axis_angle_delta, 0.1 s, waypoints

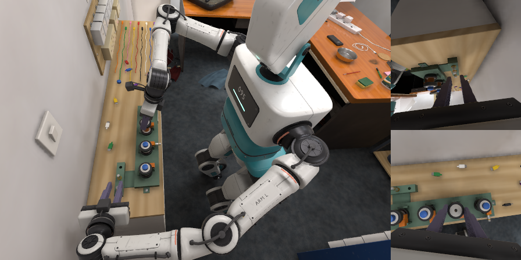R 460 -135 911, 24 -11 -97, -39 -92 1, 49. L 597 112 890, -11 -81 -58, 99 -13 0, 26. Base. Camera 460 404 1617, -23 -53 -82, -96 26 10

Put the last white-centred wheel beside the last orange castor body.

right position: -0.2 0.0 -0.4; rotation: 0.27 0.02 -0.96 0.7; gripper: 3.9
left position: -0.1 0.0 0.0; rotation: 0.44 -0.35 -0.83 0.6
base: 0.0 0.0 0.0
